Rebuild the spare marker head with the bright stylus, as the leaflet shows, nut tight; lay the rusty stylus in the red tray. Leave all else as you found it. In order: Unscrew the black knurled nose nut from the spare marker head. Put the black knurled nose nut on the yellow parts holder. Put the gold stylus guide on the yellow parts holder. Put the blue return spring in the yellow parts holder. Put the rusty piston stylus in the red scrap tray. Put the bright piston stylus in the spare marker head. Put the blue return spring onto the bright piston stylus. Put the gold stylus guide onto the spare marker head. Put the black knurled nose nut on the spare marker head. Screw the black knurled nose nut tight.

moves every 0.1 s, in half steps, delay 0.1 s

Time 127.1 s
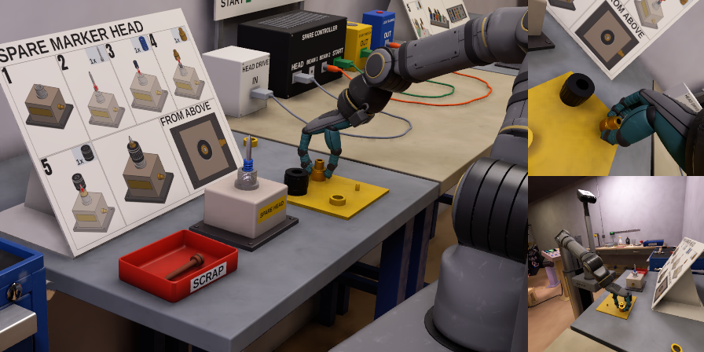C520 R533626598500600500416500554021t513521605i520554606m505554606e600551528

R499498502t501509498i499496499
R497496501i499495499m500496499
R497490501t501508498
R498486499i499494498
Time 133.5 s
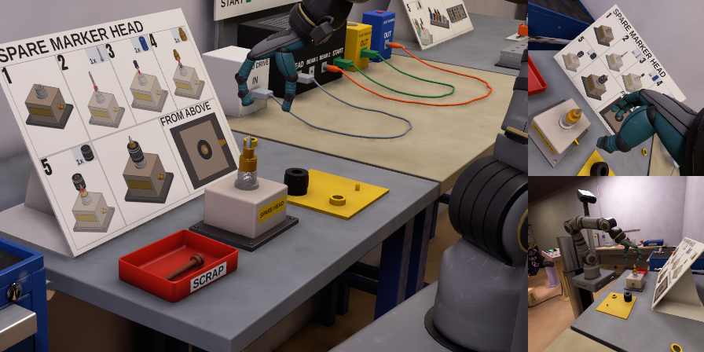C520 R510587561500600500407500536047t513509605i520570605m506569605e593531501

R556576601500472500500
R549594586500472500500
R540602571501472498500
R528600549501472498500
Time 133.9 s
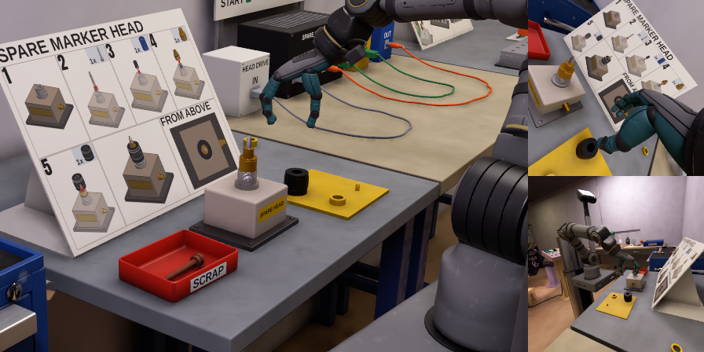C520 R520600578499600500402499519048t513509605i520570605m506570605e599541518

R517586530501472498500
R507566514500472500500
R501546506500474500500
R499528502500482500500
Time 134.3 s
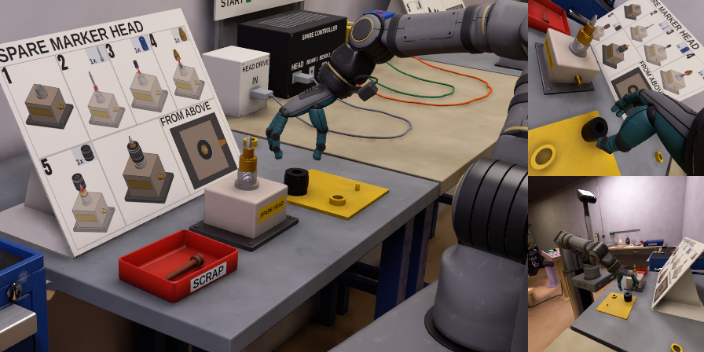C520 R523615584500600500400500502048t513509605i520570605m506570605e601552529

R498516499
R500508500
R500504500
hold
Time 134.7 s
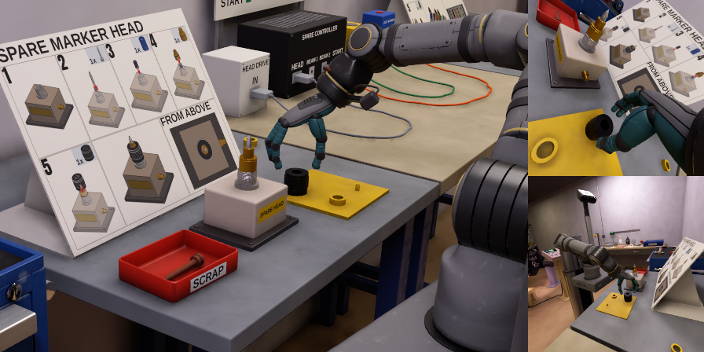C520 R523618584500600500400500496048t513509605i520570605m506570605e601556532

hold
hold
R499508497
R500518493
R500526493
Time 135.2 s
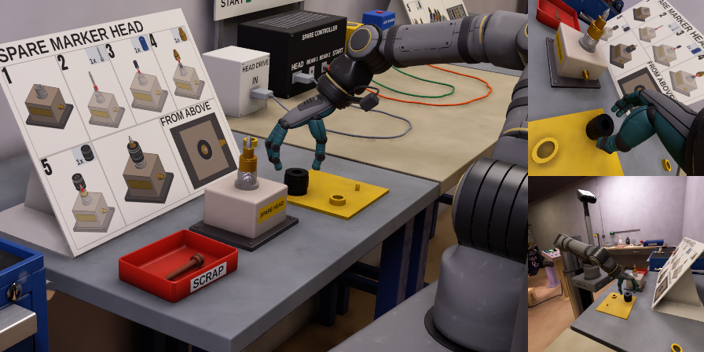C520 R523619583500600500400500496048t513509605i520570605m506570605e601556532

R499528497
R498524499
R497518501
R498510499
